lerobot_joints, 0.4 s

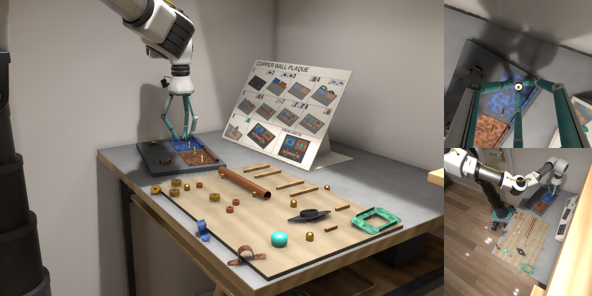R joints 59 -1 -79 60 57 -84 88, 616 91 31, 0 0 -100, 88 -47 0, 24, tips 0 -18 199, 16 9 199, -15 10 199. Torso joints 478. Base. Camera -274 -927 406, 69 66 -29, 69 -73 -1
{"j1.pos": 59.3, "j2.pos": -0.9, "j3.pos": -78.6, "j4.pos": 60.3, "j5.pos": 57.4, "j6.pos": -84.3, "j7.pos": 87.6, "grip.pos": 14, "thumb_x.pos": 0.0, "thumb_y.pos": -18.2, "thumb_z.pos": 198.7, "index_x.pos": 16.2, "index_y.pos": 9.2, "index_z.pos": 199.3, "middle_x.pos": -15.4, "middle_y.pos": 9.6, "middle_z.pos": 199.0, "t1.pos": 478.5, "forward.pos": 0.0, "left.pos": 0.0, "turn_left.pos": 0.0}

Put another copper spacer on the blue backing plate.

{"j1.pos": 59.7, "j2.pos": 0.4, "j3.pos": -77.8, "j4.pos": 63.2, "j5.pos": 57.5, "j6.pos": -86.1, "j7.pos": 88.7, "grip.pos": 16, "thumb_x.pos": 0.0, "thumb_y.pos": -20.2, "thumb_z.pos": 198.7, "index_x.pos": 16.9, "index_y.pos": 9.8, "index_z.pos": 199.2, "middle_x.pos": -16.5, "middle_y.pos": 10.3, "middle_z.pos": 199.0, "t1.pos": 478.5, "forward.pos": -0.1, "left.pos": 0.0, "turn_left.pos": 0.0}
